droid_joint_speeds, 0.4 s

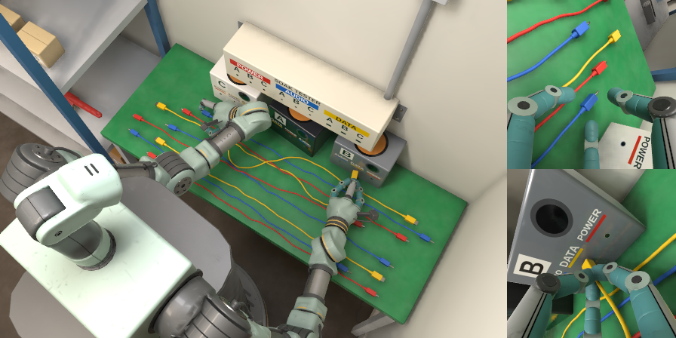R joints 9 21 -27 76 -18 -5 -135, 593 -195 52, 92 26 -29, -28 -7 -96, 1, tips 0 -2 143, 8 3 145, -12 9 147. L joints 31 -11 -1 53 -16 -119 -36, 502 277 46, -8 74 -66, -7 66 75, 44, tips 0 30 147, 26 -15 147, -26 -15 147. Torso joints 485. Base. Camera 60 -323 1372, 27 26 -93, 63 -77 -3

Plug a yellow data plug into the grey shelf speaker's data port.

[0.03, -0.01, -0.02, -0.01, 0.01, -0.02, 0.01, 0.92, 0.000, 0.000, 0.000, 0.002, 0.000, 0.000, -0.003, 0.000, 0.003, 0.01, 0.00, 0.00, -0.01, 0.00, 0.01, 0.00, 0.69, 0.000, 0.000, 0.000, 0.000, 0.000, 0.000, 0.000, 0.000, 0.000, 0.000, 0.000, 0.000, 0.000]
